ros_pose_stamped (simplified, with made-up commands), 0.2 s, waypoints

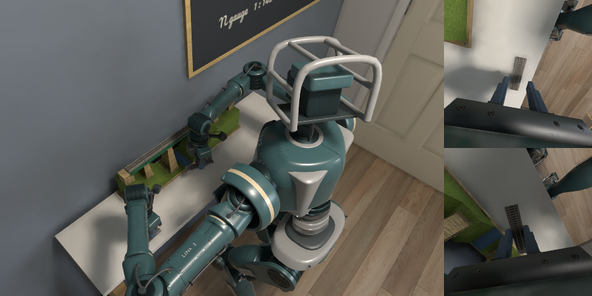R 353 78 78, 1 0 -100, -93 37 0, 23. L 292 383 57, 0 0 -100, -100 -6 0, 37. Base. Camera -195 608 1034, 42 -51 -75, -74 -67 3
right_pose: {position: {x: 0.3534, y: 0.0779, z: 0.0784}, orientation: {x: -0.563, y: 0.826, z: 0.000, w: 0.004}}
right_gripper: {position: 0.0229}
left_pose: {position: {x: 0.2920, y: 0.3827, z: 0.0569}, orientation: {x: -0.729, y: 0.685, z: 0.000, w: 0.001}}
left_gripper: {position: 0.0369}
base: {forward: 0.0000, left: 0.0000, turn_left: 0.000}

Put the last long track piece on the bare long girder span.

right_pose: {position: {x: 0.3587, y: 0.0423, z: 0.1084}, orientation: {x: -0.568, y: 0.823, z: 0.001, w: 0.001}}
right_gripper: {position: 0.0000}
left_pose: {position: {x: 0.2913, y: 0.3827, z: 0.0575}, orientation: {x: -0.729, y: 0.685, z: 0.001, w: 0.001}}
base: {forward: 0.0000, left: -0.0002, turn_left: 0.000}
